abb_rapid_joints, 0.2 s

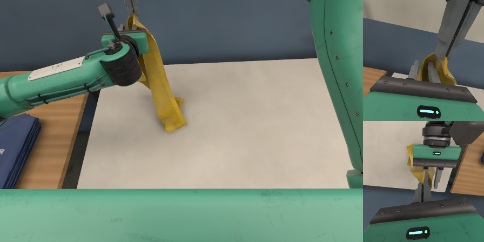R joints 114 -6 -98 56 -64 94 42, 629 131 427, -1 0 -100, -34 94 0, 3. L joints 68 39 -73 126 -5 -91 78, 647 160 368, 98 13 -15, 13 -99 0, 25. Torso joints 688. Base. Head 0 57. Camera 126 2 665, 54 0 -84, 0 -100 0
T_ROB_R: MoveAbsJ [113.5,-6.3,-98.4,56.2,-64.4,94.3,41.6], vmax, fine, tool0;
T_ROB_R: g_MoveTo 3.1;
T_ROB_L: MoveAbsJ [67.5,39.5,-72.9,125.5,-4.6,-91.2,78.3], vmax, fine, tool0;
T_ROB_L: g_MoveTo 24.9;
Set_torso [687.7];
Set_base [0.0,0.0,0.0];
Set_head [-0.1,57.3];

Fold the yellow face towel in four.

T_ROB_R: MoveAbsJ [113.5,-6.3,-98.4,56.2,-64.4,94.3,41.7], vmax, fine, tool0;
T_ROB_R: g_MoveTo 5.2;
